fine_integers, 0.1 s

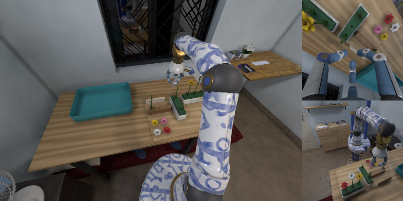R 595 67 243, 0 0 -100, -48 88 0, 27, tips 0 -22 146, 19 11 147, -19 11 147. Base. Camera 18 158 717, 66 6 -75, 9 -100 0
59529,6692,24301,-7717,30451,-23,2747,0,-2213,14618,1859,1065,14664,-1858,1111,14653,0,0,0

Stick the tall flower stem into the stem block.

56970,10953,24497,-5225,30981,-26,2792,0,-2244,14616,1891,1065,14662,-1876,1145,14651,3,4,0
